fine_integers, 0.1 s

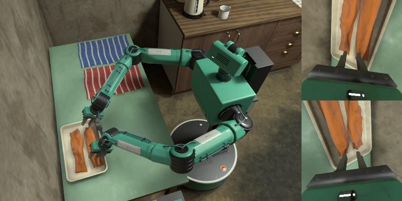R 817 -109 879, 55 2 -83, 83 0 55, 31. L 813 106 878, 54 -5 -84, -84 0 -54, 31. Base. Camera 721 729 2139, -20 -56 -80, -95 31 2
81683,-10931,87912,18928,18977,5853,3060,81280,10576,87820,-19010,19233,-6080,3068,0,0,0

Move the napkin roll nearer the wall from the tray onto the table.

83150,-10857,88121,19192,19219,5580,3210,82889,9746,87989,-19245,19449,-5802,3218,-14,12,1
